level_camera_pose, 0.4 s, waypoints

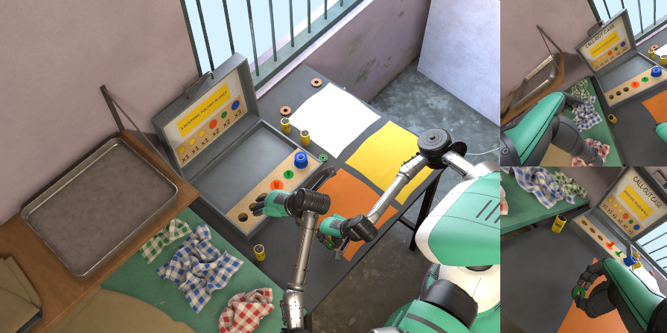R 86 1688 813, 1 100 0, -77 1 64, 15, tips 15 31 123, 24 61 125, 6 61 124, -10 42 57, -22 41 51. L -46 1356 737, 0 100 0, 80 0 -59, 96, tips 15 12 123, 21 -106 124, 4 -106 125, -13 -107 122, -28 -104 102. Base. Camera 1751, -8 83 55, 100 10 0
R522922453501600500423501564015t500500500i500500500m500500500r500500500l500500500 L488839434500600500580500441096t500500500i500500500m500500500r500500500l500500500 B500500500

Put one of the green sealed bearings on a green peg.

R514917468501600500424501565000t501509497i499495499m500496499r500501499
